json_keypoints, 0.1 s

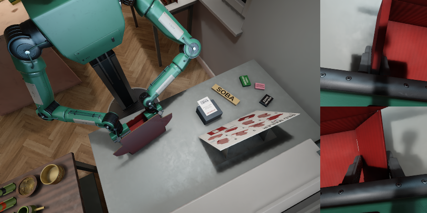R 449 -168 49, 38 -2 -93, 1 -100 2, 47. L 451 67 21, 40 2 -92, 0 -100 -2, 10. Base. Camera 839 -72 1049, -41 18 -89, 58 81 -10
{"right": {"points": [404.1, -165.7, 160.0, 449.1, -134.3, 48.1, 449.8, -201.0, 49.6]}, "left": {"points": [403.6, 64.1, 131.0, 451.0, 51.7, 20.4, 451.0, 81.5, 21.1]}, "base": [0.0, 0.0, 0.000]}

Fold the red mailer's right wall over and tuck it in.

{"right": {"points": [403.5, -171.6, 146.9, 453.4, -148.8, 36.9, 453.9, -201.7, 39.0]}, "left": {"points": [403.0, 63.0, 120.7, 453.4, 54.1, 11.2, 453.3, 82.3, 12.5]}, "base": [0.1, 0.2, 0.000]}
